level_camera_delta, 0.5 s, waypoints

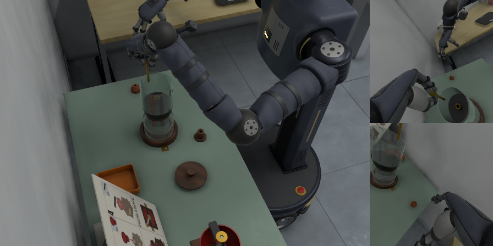R -107 895 1155, 0 100 0, -84 0 -55, 96, tips 15 -12 123, 24 106 124, 7 107 125, -10 40 66, -21 39 60. L -104 781 868, -4 100 7, 54 9 -84, 8, tips 15 -34 124, 24 -57 125, 6 -57 125, -10 -43 56, -22 -42 51. Camera 1107, 1 77 63, 100 -1 0

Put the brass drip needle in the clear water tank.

R500500501500499501500t500500500i501500500m500500500l500500499 L500552501500500500492t500493498i499503499m500505498r500500500l501500500
